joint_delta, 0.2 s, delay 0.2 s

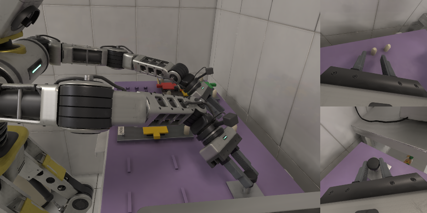R joints 101 31 -121 75 48 -73 -77, 656 -327 63, 58 -58 -57, -70 -71 1, 32. L joints 81 15 -83 58 -117 37 22, 708 16 56, 70 -40 -59, -50 -87 0, 42. Torso joints 331. Base. Camera 378 -732 461, 13 89 -44, 99 -13 3

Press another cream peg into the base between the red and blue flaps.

R517507515503525493476468 L490436512381555469408489 T499 B500500500
